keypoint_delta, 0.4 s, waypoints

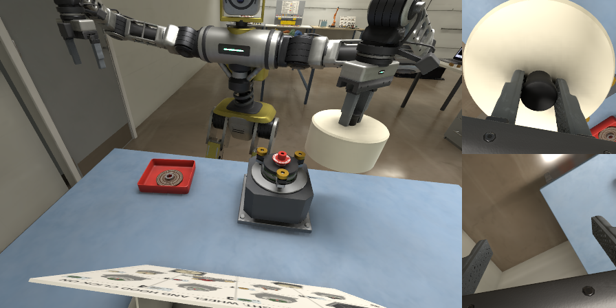R -466 167 750, 0 100 0, 90 0 -44, 110. L 278 205 442, 0 100 0, -88 0 -48, 33. Base. Camera 498, 1 57 82, 100 -2 0

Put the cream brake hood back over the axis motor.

R500500500 L387497511508501505489501495 B500500500
